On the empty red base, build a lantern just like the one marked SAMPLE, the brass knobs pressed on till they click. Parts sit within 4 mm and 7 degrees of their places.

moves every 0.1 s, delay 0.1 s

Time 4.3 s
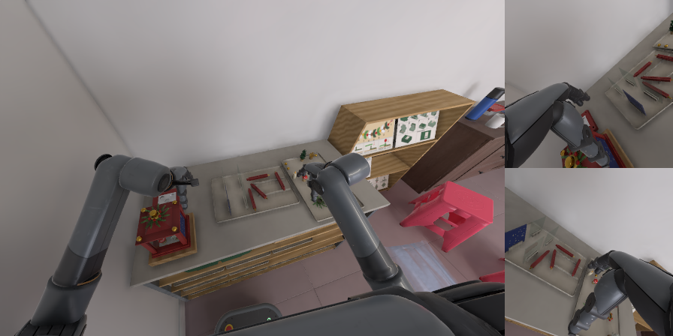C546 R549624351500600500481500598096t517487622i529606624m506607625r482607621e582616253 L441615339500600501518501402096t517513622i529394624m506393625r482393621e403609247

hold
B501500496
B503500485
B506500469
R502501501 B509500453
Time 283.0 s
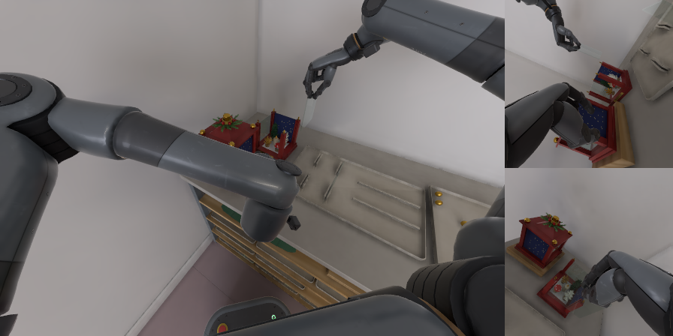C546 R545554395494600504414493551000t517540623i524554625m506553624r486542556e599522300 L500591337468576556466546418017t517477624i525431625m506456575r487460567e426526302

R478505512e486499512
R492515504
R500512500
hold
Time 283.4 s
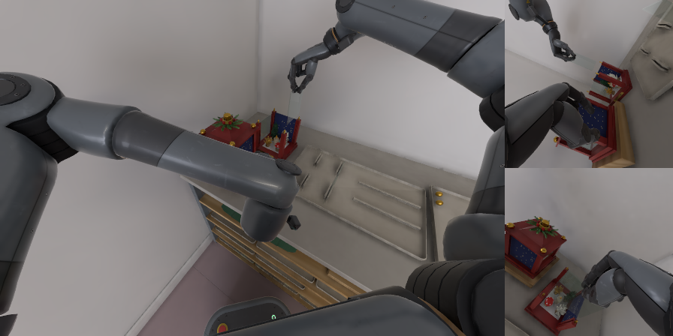C546 R535554400495600505414493551000t517540623i524554625m506553624r486542556e592520306 L500591337468576556466546418017t517477624i525431625m506456575r487460567e426526301

hold
hold
hold
hold
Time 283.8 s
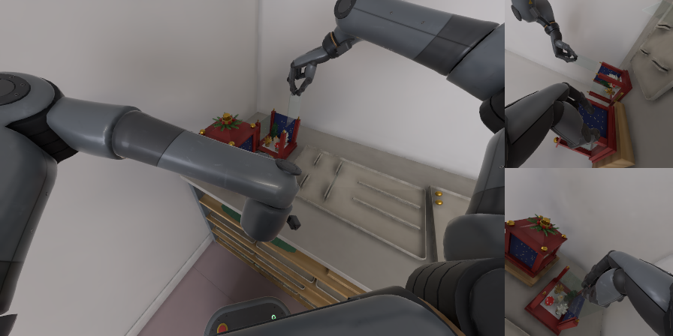C546 R535555400494600505414493551000t517540623i524554625m506553624r486542556e593521306 L500590337468576556466546418017t517477624i525431625m506456575r487460567e426526301

hold
R500502499503500499500
R499505498506500499500
R498508497506500498500
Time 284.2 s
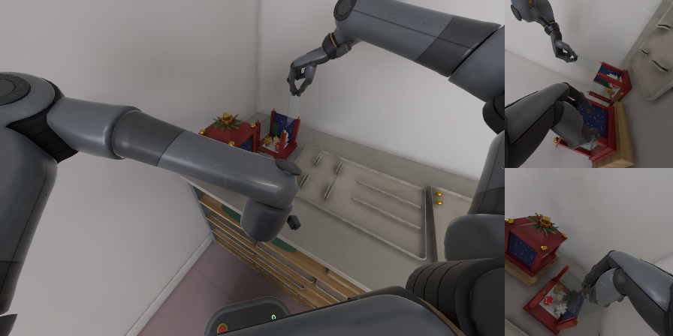C546 R535556400495600508414492551000t517540623i524554625m506553624r486542556e593521305 L500590337468576556466546418017t517477624i525431625m506456575r487460567e426526301

R498509496505499498500
R498508498
R499506499501500499500
R499505500
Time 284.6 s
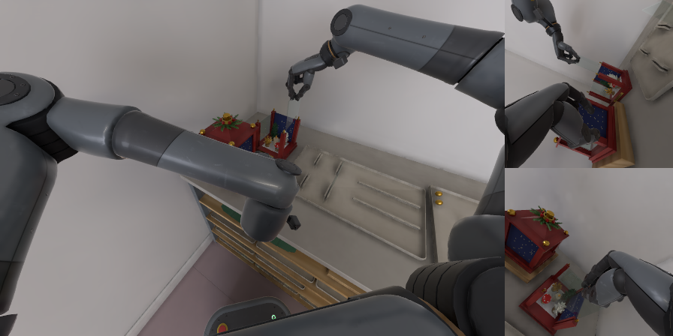C546 R534560399497599514414490550000t517540623i524554625m506553624r486542556e596522303 L500590337468576556466546418017t517477624i525431625m506456575r487460567e426526301

R499504499
R498502497
R498500496
R499499497500499500500
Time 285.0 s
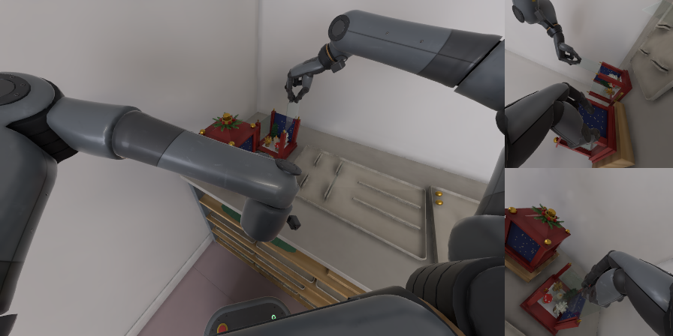C546 R534561399497599514414491550000t517540623i524554625m506553624r486542556e596522302 L500590337468576556466546418017t517477624i525431625m506456575r487460567e426526301

R500499498
R501500498500498500500
hold
R501499499500498500500
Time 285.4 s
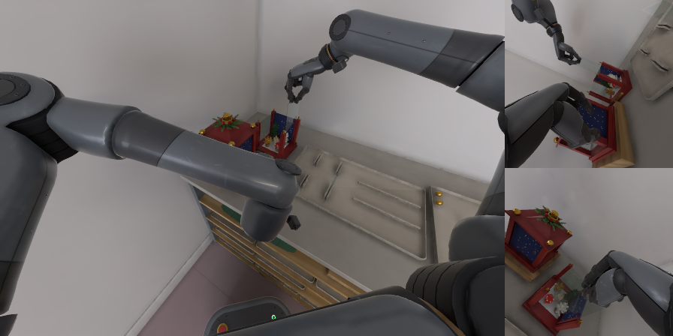C546 R534561398497599514413491548000t517540623i524554625m506553624r486542556e597522302 L500590337468576556466546418017t517477624i525431625m506456575r487460567e426526301

R501499499
R500500498499501501500
R499500498499503501500
R498500498499504500500
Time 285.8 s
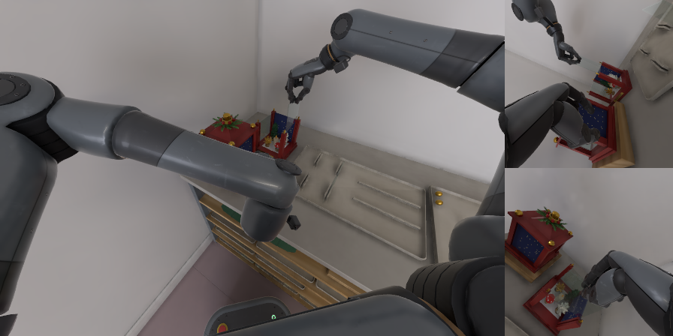C546 R534561397496599513413491548000t517540623i524554625m506553624r486542556e597522302 L500590337468576556466546418017t517477624i525431625m506456575r487460567e426526301

R498500498499504500500
R500500500498503502500
R502501503497501503500
R503502505496500503500
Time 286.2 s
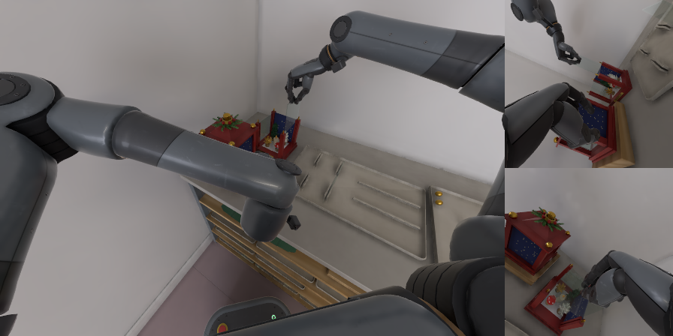C546 R534561397495599511416490553000t517540623i524554625m506553624r486542556e598522301 L500590337468576556466546418017t517477624i525431625m506456575r487460567e426526302

R503502504496500502500i499486494m500493497
R502501502
hold
hold
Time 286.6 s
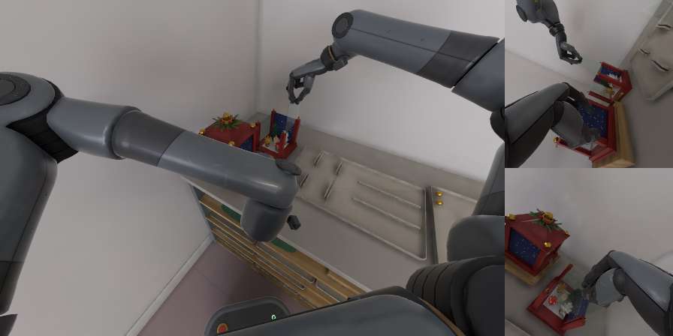C546 R535562398493600507416490553000t516540623i524554625m506554624r486542556e596523303 L500590337468576556466546418017t517477624i525431625m506456575r487460567e426526301

R500500500500501501500
R501500500
R502500502500501500500
R503499503
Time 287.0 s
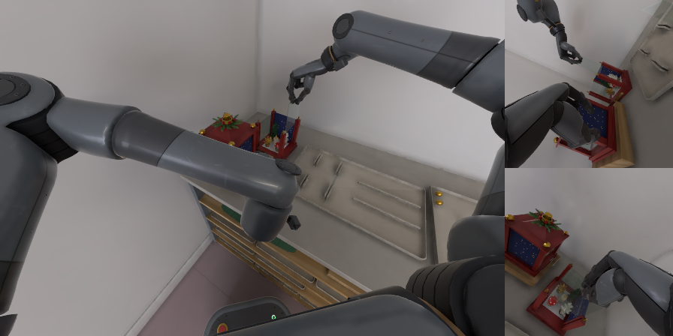C546 R535562398492599507416490554000t516540623i524554625m506554624r486542556e596523303 L500590337468576556466546418017t517477624i525431625m506456575r487460567e426526301

R502499502500501500500
R501500500500502500500
R501500499500503500500
R501499499
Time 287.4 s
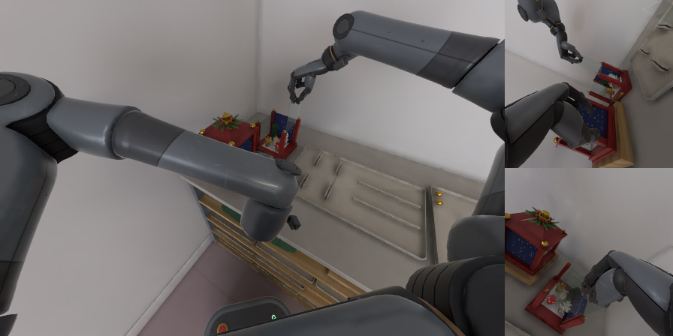C546 R536562399492599507418490556000t516540623i524554625m506554624r486542556e596523303 L500590337468576556466546418017t517477624i525431625m506456575r487460567e426526301

R501499499500502500500
R501500500500502500500
R500501501500500500500
R499502501500497500500
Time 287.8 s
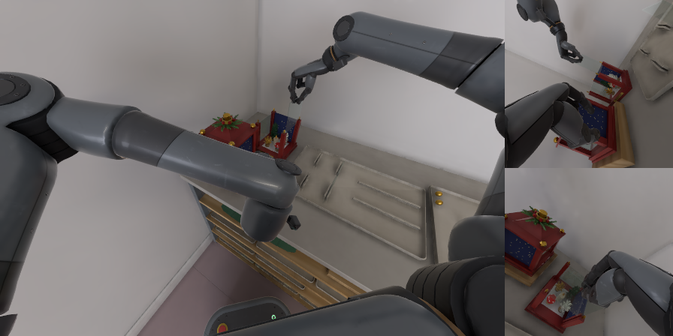C546 R536562399492599507419490558000t516540623i524554625m506554624r486542556e597523302 L500590337468576556466546418017t517477624i525431625m506456575r487460567e426526301

hold
R499501500
hold
hold
hold
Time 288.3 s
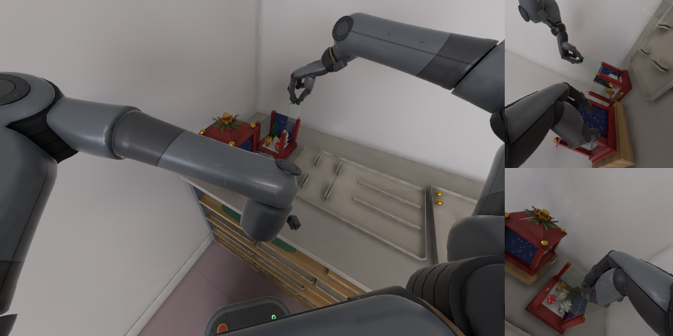C546 R536563399492599507418490556000t516540623i524554625m506554624r486542556e597523303 L500590337468576556466546418017t517477624i525431625m506456575r487460567e426526301

R500505500
R500511500e500499500
R500517500
R500521500
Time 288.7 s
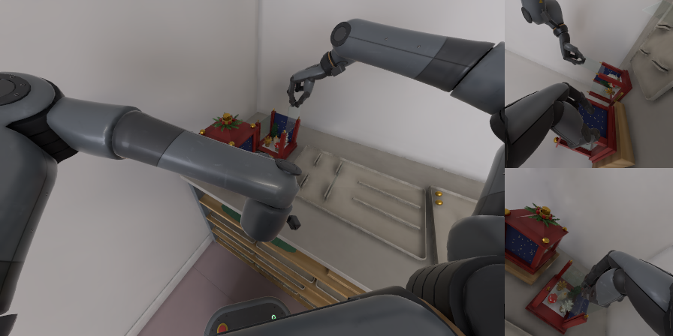C546 R536566399492599507418490556000t516540623i524554625m506554624r486542556e597523303 L500591337468576556466546418017t517477624i525431625m506456575r487460567e426526301

R500527500
R500529500
R500531499500501500500
R500530499
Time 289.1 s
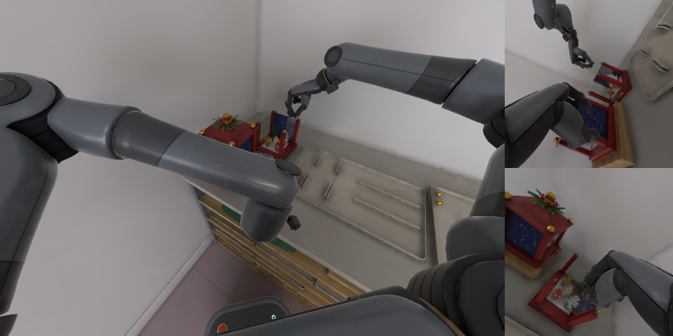C546 R536578399492599507418490556000t516540623i524554625m506554624r486542556e597526304 L500591337468576556466546418017t517477624i525431625m506456575r487460567e426526301

R500526499
R500521500
R500516500e499503502
R500510500e498499502
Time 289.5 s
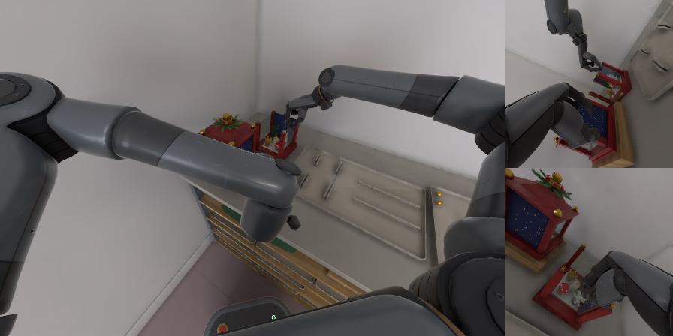C546 R536589399492599507418490556000t516540623i524554625m506554624r486542556e598530304 L500591337468576556466546418017t517477624i525431625m506456575r487460567e426526301

R500504500e499499501
hold
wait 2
R500501500t502510496i499493497m500496498
R500502500t500499500i500499500m500499500
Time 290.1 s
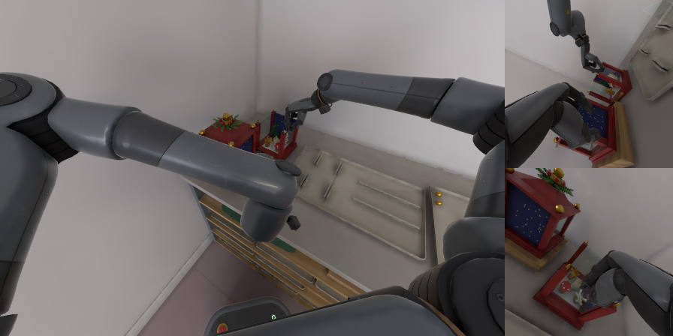C546 R536591399492599507418490556000t516540623i524554625m506554624r486542556e597530305 L500591337468576556466546418017t517477624i525431625m506456575r487460567e426526301

R500502499i500501500m500501500
Rt500499500i500502500m500502500
Rt500499500i500503500m500503500
Rt500498500i500503500m500503500
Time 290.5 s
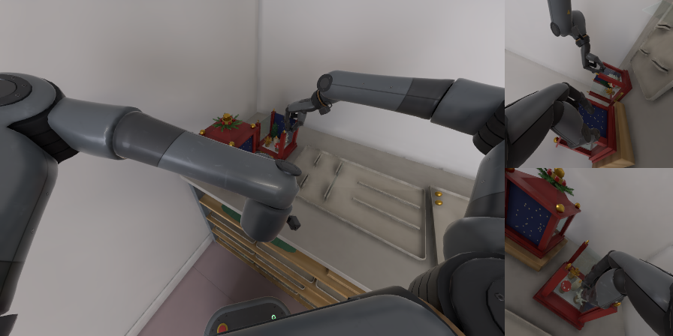C546 R536592399492599507418490556001t516538623i524555625m506555624r486542556e598530305 L500591337468576556466546418017t517477624i525431625m506456575r487460567e426526302

Rt500494500i501507500m500506500r500499504
Rr500498506
Ri500504500r500498508
hold
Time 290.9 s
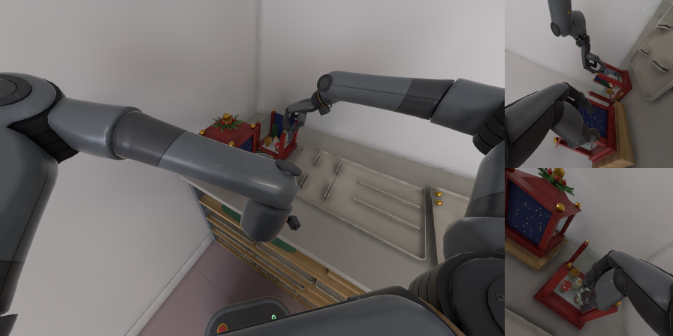C546 R536592399492599507418490557011t516533623i525561625m506560624r487541559e598531305 L500591337468576556466546418017t517477624i525431625m506456575r487460567e426526302

Rr500500504
hold
Rr500500502
R500495500
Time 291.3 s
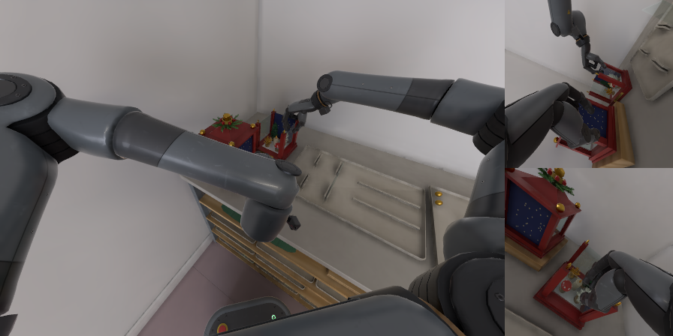C546 R536592399492599507418490557014t516532623i525562625m506562624r487540566e598531305 L500591337468576556466546418017t517477624i525431625m506456575r487460567e426526302

R500487500
R500479500t501496500i500504499m500504500
R500473499
R504474491500499499500i500503500
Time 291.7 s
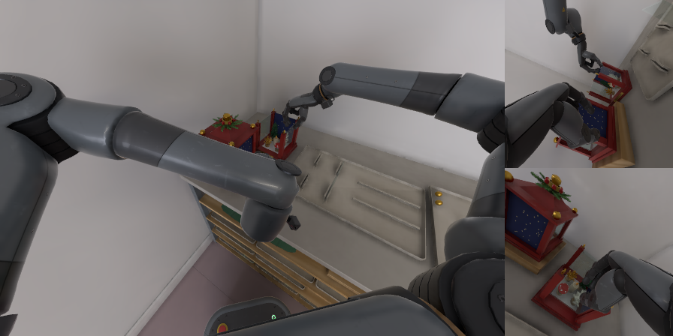C546 R536586399492599507418490556017t517530623i525564624m506563624r487540567e598529304 L500591337468576556466546418017t517477624i525431625m506456575r487460567e426526301

R512480477500498499500
R518487465500498500500
R522496458499498500500
R523502455
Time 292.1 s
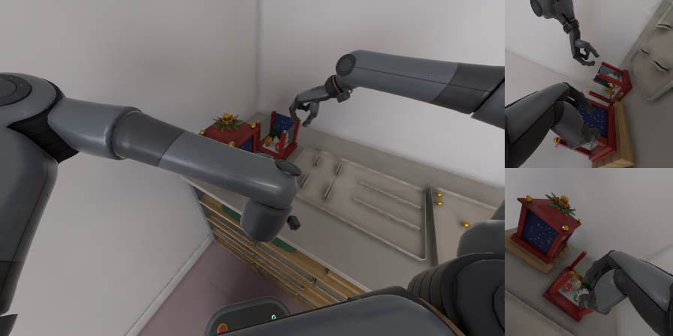C546 R542578388493600507417490555021t517528623i525566625m506566624r487540567e604526296 L500591337468576556466546418017t517477624i525431625m506456575r487460567e426526301

R523504455499498500500
R523505456
R523505456499498499500
R523505455499498499500
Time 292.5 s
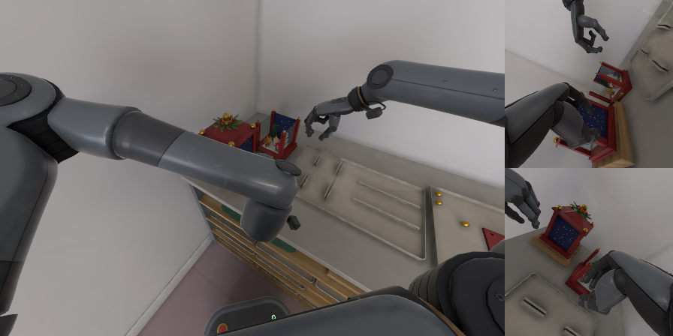C546 R552580369493600507416491553021t517528623i525566625m506566624r487540567e614525278 L500591337468576556466546418017t517477624i525431625m506456575r487460567e426526301

R523505455498498500500
R522507457498498500500e506502456
R520512460499498500500
R515517468499498500500
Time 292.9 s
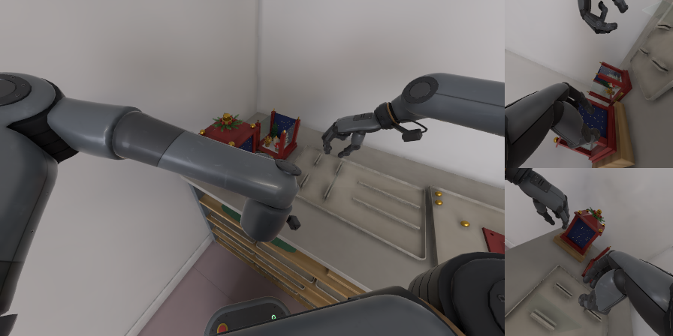C546 R562582350494600506414492551021t517528623i525566625m506566624r487540567e618524258 L500591337468576556466546418017t517477624i525431625m506456575r487460567e426526302

R509520482
R503517494
R500509500
hold
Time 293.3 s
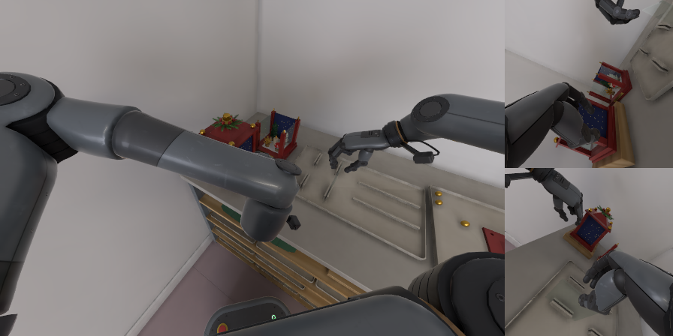C546 R565589343494600505414492550021t517528623i525566625m506566624r487540567e618524249 L500591337468576556466546418017t517477624i525431625m506456575r487460567e426526301

hold
hold
hold
R502508500500499500500
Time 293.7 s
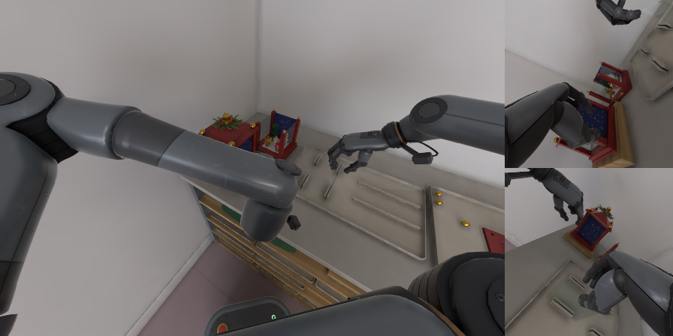C546 R565590344494600505414492550021t517528623i525566625m506566624r487540567e618524250 L500590337468576556466546418017t517477624i525431625m506456575r487460567e426526302

R503515501500498500500t500502500i500497500m500498500
R502515501i500498500m500499500
R501512500t500509498i500495499m500496499r500500498
R500507499t500501500i500499500m500500501r500500501
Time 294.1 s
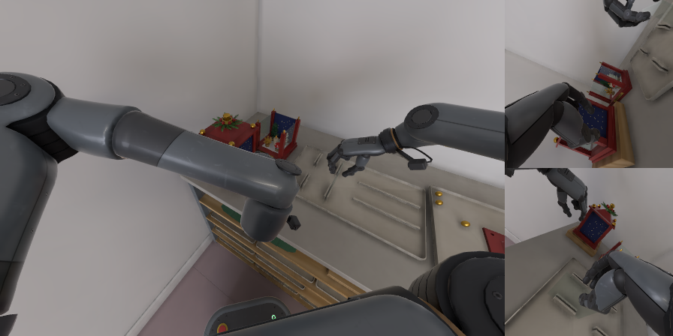C546 R566595344494600504413492548018t517529623i525564625m506564624r487540567e618524251 L500591337468576556466546418017t517477624i525431625m506456575r487460567e426526301

Rt500507498i500495499m500497499r500500499
Rt500498501i500500501m500499500r500500501
Rt500502500i500498500
Rt501507499i500496499m500496499r500500498
Rt500501501i500495500m500497501r500500501
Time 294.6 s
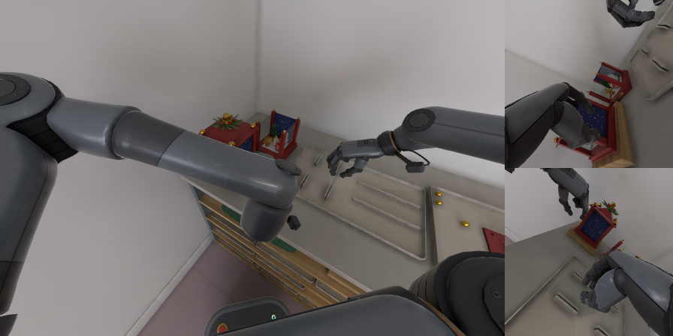C546 R566596344494600504413492548012t517533623i525561625m506562624r487540566e618524252 L500591337468576556466546418017t517477624i525431625m506456575r487460567e426526301

Rt500501501i500496500m500497501
Rt499500501i500497500m500497501r500500501
Rt499503500i500495500m500495500
Rt500504500m500495500
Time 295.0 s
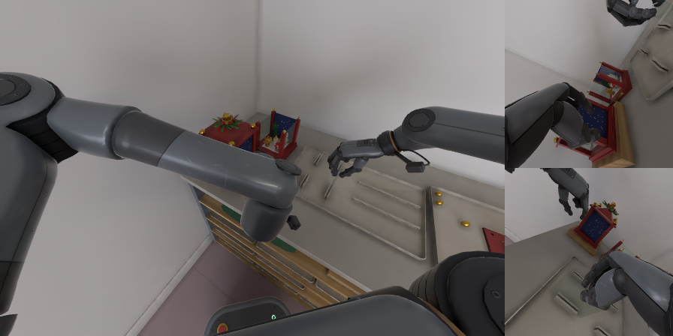C546 R566596344494600504413492548005t517536623i524556624m506558625r487540567e618524252 L500591337468576556466546418017t517477624i525431625m506456575r487460567e426526302

Rt500501500i500501500m500495500
Rt501504499i500497499m500498499
Rt501513495i499493497m500496497r500500498
Rt502520492i499488496m500493495r500500497
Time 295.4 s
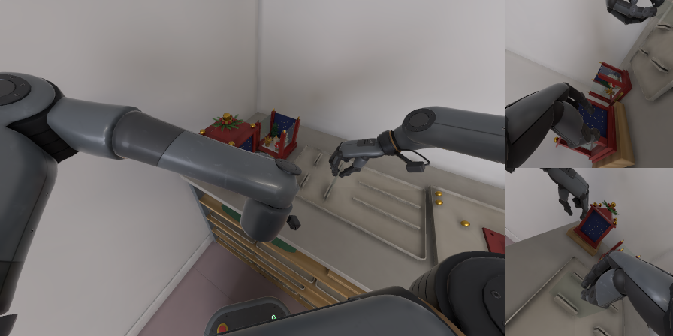C546 R566596344494600504413492548000t517538624i524555625m506553624r487540567e618524252 L500591337468576556466546418017t517477624i525431625m506456575r487460567e426526301

Rt502521491i499488495m500492495
Rm500492496r500500497
Ri499488495r500500497
Rt503519492
Rr500500497
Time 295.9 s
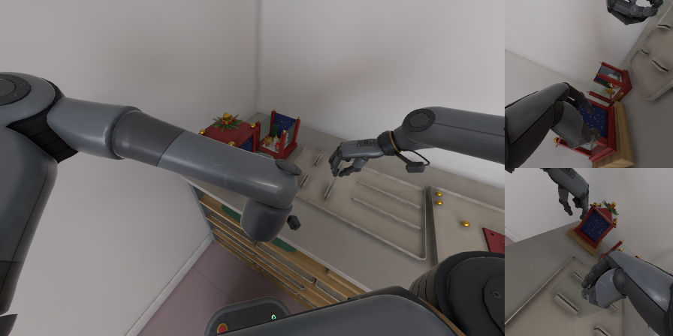C546 R566596344494600504413492548000t517540623i524554625m506553624r487540562e618524252 L500591337468576556466546418017t517477624i525431625m506456575r487460567e426526301

hold
R500498500
R500490500r500501498
R500481500
R499475500500503500500
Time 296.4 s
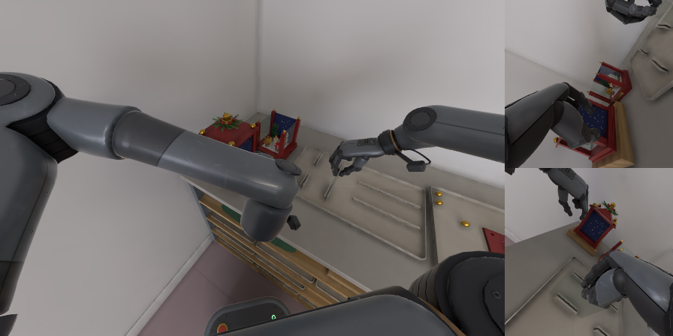C546 R566595344494600504413492548000t517540623i524554625m506553624r487541559e618524251 L500591337468576556466546418017t517477624i525431625m506456575r487460567e426526301

R498473501500508500500r500501498
R496470503500512500500
R494469506500516500500
R490471511500518500500
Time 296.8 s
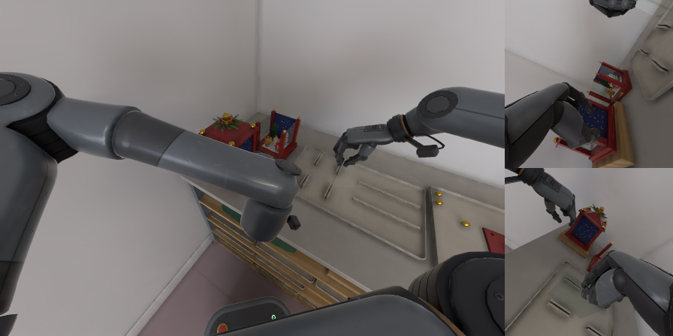C546 R565583344494600505418492557000t517540623i524554625m506553624r487542557e618524247 L500591337468576556466546418017t517477624i525431625m506456575r487460567e426526302

R486473514500518500500
R482477518499518500500
R479479522500518500500
R477481524500518500500
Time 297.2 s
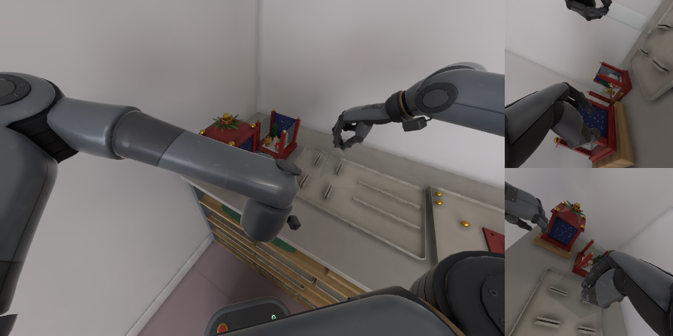C546 R560571350496600506437493577000t517540623i524554625m506553624r487542556e617522249 L500590337468576556466546418017t517477624i525431625m506456575r487460567e426526302

R476482524500518500500
R476482525501519500500
R476482525501519500500
R476483525500518500500
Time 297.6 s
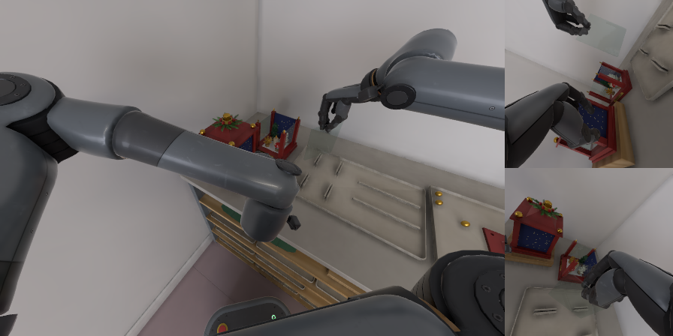C546 R550563361498600507460493591000t517540623i524554625m506553624r487542556e616522264 L500591337468576556466546418017t517477624i525431625m506456575r487460567e426526301

R475483525500518500500e487502545
R475484525501518500500
R475485525501518500500
R475487526500518500500
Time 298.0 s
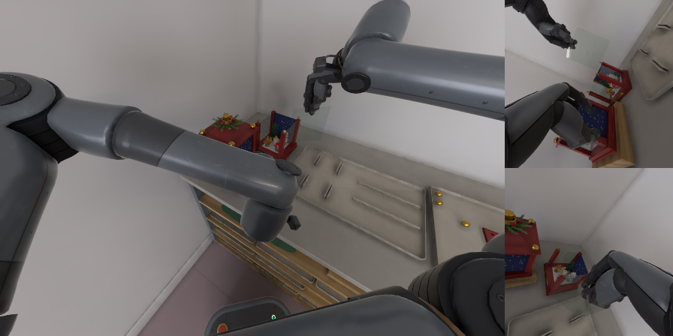C546 R539556372500600507486493599000t517540623i524554625m506553624r487542556e611523284 L500591337468576556466546418017t517477624i525431625m506456575r487460567e426526301

R475488526500518500500
R474490526501518500500
R473492526501518499500i499487494r500501500
R473494527500518499500
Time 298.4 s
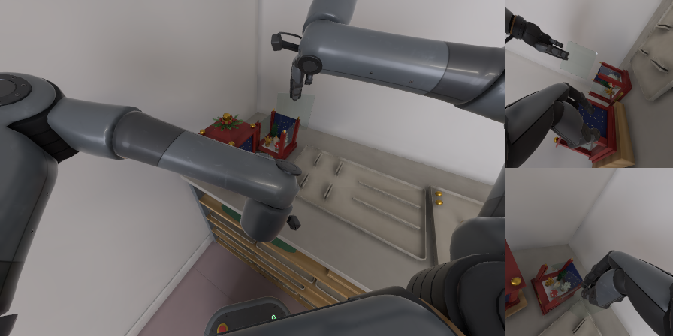C546 R528550383501600507514493599000t517540623i524554625m506553624r487542556e597524302 L500591337468576556466546418017t517477624i525431625m506456575r487460567e426526301

R473497527500518500500
R478504522501517500500e461498522
R484511516501516500500m500493497e468500516
R491514509501512500500e480503510
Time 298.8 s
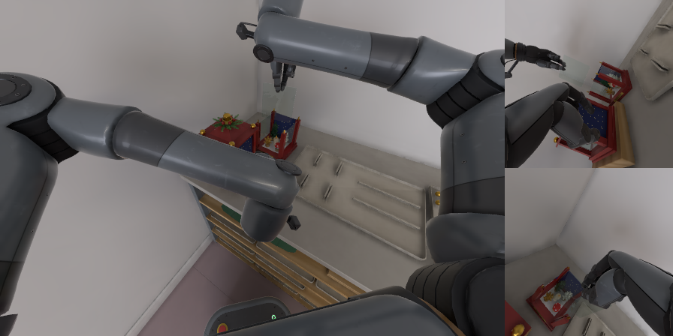C546 R517550394504600506540493592000t517540623i524553624m506553624r486543556e579523315 L500591337468576556466546418017t517477624i525431625m506456575r487460567e426526301

R497515503500507500500
R501510500500503500500
hold
hold
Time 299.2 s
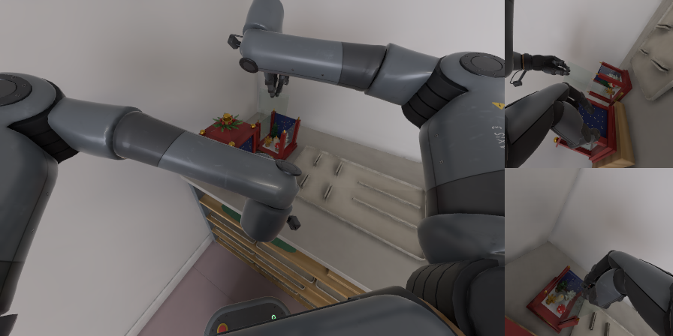C546 R515555397504600506551493586000t516540623i524553624m506553624r486543556e573525318 L500591337468576556466546418017t517477624i525431625m506456575r487460567e426526301

hold
hold
R500499501501504500500
R500499502502507500500
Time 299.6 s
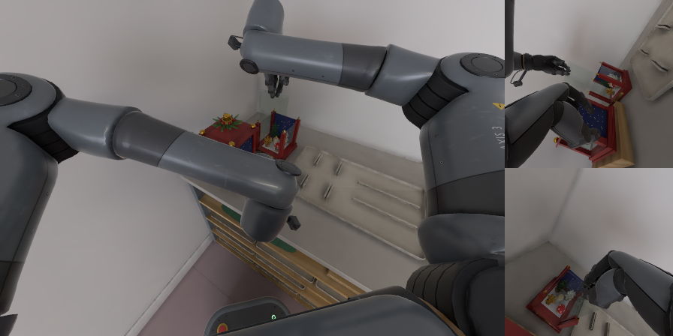C546 R515555397504600506551493585000t516540623i524553624m506553624r486543556e573525318 L500591337468576556466546418017t517477624i525431625m506456575r487460567e426526302

R500501502503509501500
R501504501503508502500
R502507499503505503500
R504509498504502504500
